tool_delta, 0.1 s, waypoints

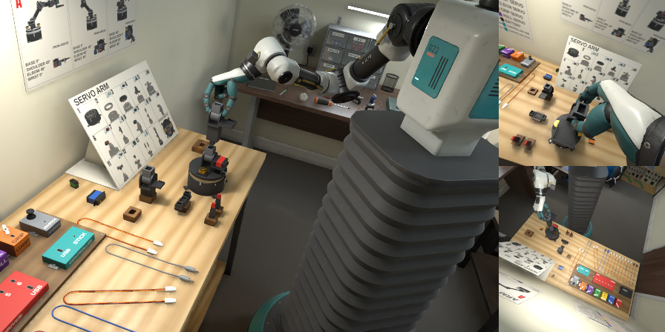R -14 480 1003, -11 94 -32, -95 0 32, 32, tips 16 21 124, 25 68 126, 7 68 126, -10 43 56, -22 42 51. Base. Camera 758, 10 55 83, 99 -17 0

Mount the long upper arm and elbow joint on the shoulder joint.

R502501500500500500486t503534488i497482495m499483494r501499501l501499500 B500500500
